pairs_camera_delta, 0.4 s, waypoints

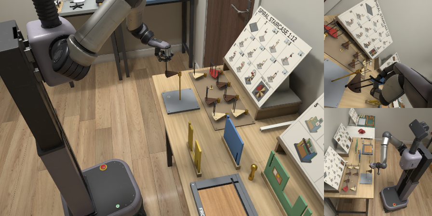R 20 -197 1146, 23 88 41, 93 -7 -35, 0, tips 14 32 90, 16 43 92, 5 38 52, -9 37 47. Base. Camera 856, -5 -74 -67

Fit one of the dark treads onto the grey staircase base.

position x=+3 y=+65 z=+70 rotation rx=+0.2 ry=+5.9 rz=+4.9 grip=+1 thumb thumb_x=+0 thumb_y=+5 thumb_z=-3 index index_x=+1 index_y=-4 index_z=-3 middle middle_x=+0 middle_y=+0 middle_z=+0 ring ring_x=+0 ring_y=+0 ring_z=+0 | base forward=+0 left=+0 turn_left=+0.0
